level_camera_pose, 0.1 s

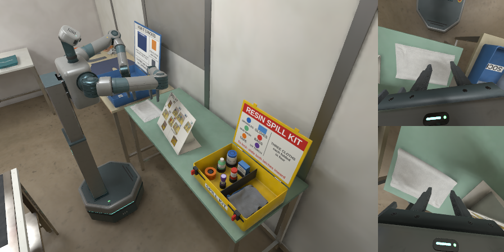R -331 1097 1741, -4 100 -5, 84 0 -54, 60. L -533 1098 1783, 4 100 5, -83 0 56, 60. Base. Camera 2094, -2 63 78, 100 4 0
R417774685496600495584500446060 L367774696504600505417500556060 B500500500

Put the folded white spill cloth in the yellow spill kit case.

R417774691495600495573500432060 L370774693506600505428501569060
